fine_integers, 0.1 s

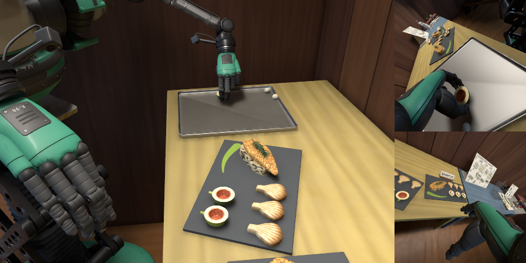R 466 -182 226, 0 0 -100, 100 0 0, 96, tips 15 -12 123, 21 106 124, 4 106 125, -13 107 122, -28 104 102. L 292 559 30, 0 0 -100, -54 84 0, 40, tips 15 -19 125, 23 -74 125, 6 -73 126, -10 -40 66, -21 -39 59. Base. Camera 773 -359 504, -47 72 -51, 85 52 -4
46573,-18229,22589,-22221,-22199,17,9600,1495,-1202,12307,2111,10564,12425,395,10632,12533,-1254,10667,12163,-2815,10435,10223,29242,55858,2990,-8887,30124,17,3996,1497,-1864,12456,2343,-7377,12548,642,-7344,12550,-973,-4032,6603,-2094,-3883,5941,0,0,0

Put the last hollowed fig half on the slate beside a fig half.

46547,-18263,22601,-22221,-22199,6,9600,1492,-1200,12307,2113,10562,12425,393,10631,12533,-1256,10666,12164,-2816,10434,10224,29781,54828,6220,-9663,29881,16,2292,1594,-3056,12256,2342,-7015,12440,642,-6880,12344,-973,-4026,6357,-2094,-3880,5645,0,1,0
